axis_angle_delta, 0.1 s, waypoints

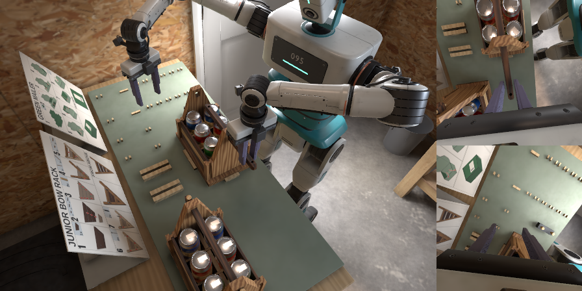R 494 -359 206, 0 0 -100, -99 -12 0, 73. L 444 85 226, 0 0 -100, -97 23 0, 27. Base. Camera 883 424 967, -43 -46 -78, -73 68 0

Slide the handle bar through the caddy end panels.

right position: 0.0 0.0 0.1; rotation: -0.57 -0.82 0.05 0.2
left position: 0.6 2.6 0.0; rotation: 0.30 -0.02 -0.95 0.5
base: 0.0 0.0 0.0
